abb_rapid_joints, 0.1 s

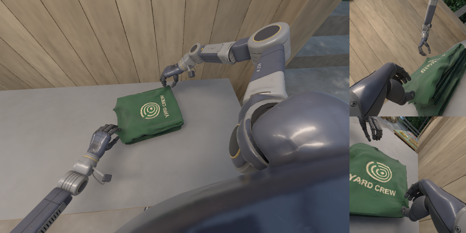R joints 45 91 -127 55 -11 47 89, 599 -262 138, 7 13 -99, 48 87 15, 24, tips 15 27 124, 21 66 125, 4 66 125, -12 67 122, -28 68 109. L joints 82 52 -131 98 32 18 8, 450 87 113, 51 -51 -69, -48 50 -72, 29, tips 15 -25 125, 21 -69 126, 4 -69 126, -13 -69 122, -28 -71 109. Torso joints 641. Base. Head -28 58. Camera 96 -32 687, 46 -25 -85, -47 -88 0
T_ROB_R: MoveAbsJ [44.6,91.0,-126.7,55.4,-11.2,47.2,88.9], vmax, fine, tool0;
T_ROB_R: g_MoveTo 24.5;
T_ROB_R: Set_thumb [15.0,26.8,124.2];
T_ROB_R: Set_index [20.8,66.4,125.1];
T_ROB_R: Set_middle [4.1,66.1,125.2];
T_ROB_R: Set_ring [-12.4,67.1,121.7];
T_ROB_R: Set_little [-27.9,68.4,108.9];
T_ROB_L: MoveAbsJ [81.9,52.4,-130.5,98.4,31.9,18.4,8.4], vmax, fine, tool0;
T_ROB_L: g_MoveTo 29.1;
T_ROB_L: Set_thumb [15.1,-24.6,124.6];
T_ROB_L: Set_index [21.0,-68.6,125.9];
T_ROB_L: Set_middle [4.2,-68.9,125.6];
T_ROB_L: Set_ring [-12.6,-69.1,121.7];
T_ROB_L: Set_little [-27.7,-71.2,109.5];
Set_torso [640.8];
Set_base [0.0,0.0,0.0];
Set_head [-28.0,58.1];

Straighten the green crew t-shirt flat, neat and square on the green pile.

T_ROB_R: MoveAbsJ [51.1,94.0,-126.1,68.6,-10.6,39.0,90.1], vmax, fine, tool0;
T_ROB_R: g_MoveTo 24.3;
T_ROB_R: Set_thumb [15.0,26.9,124.2];
T_ROB_R: Set_index [20.7,67.2,124.8];
T_ROB_R: Set_middle [4.0,66.7,124.9];
T_ROB_R: Set_ring [-12.7,67.2,121.5];
T_ROB_R: Set_little [-27.8,68.5,108.9];
T_ROB_L: MoveAbsJ [86.8,47.7,-128.7,104.0,31.5,4.3,3.9], vmax, fine, tool0;
T_ROB_L: g_MoveTo 29.9;
T_ROB_L: Set_thumb [15.2,-24.0,124.6];
T_ROB_L: Set_index [21.0,-69.0,125.9];
T_ROB_L: Set_middle [4.2,-69.3,125.6];
T_ROB_L: Set_ring [-12.6,-69.5,121.7];
T_ROB_L: Set_little [-27.6,-71.7,109.5];
Set_head [-27.9,58.1];
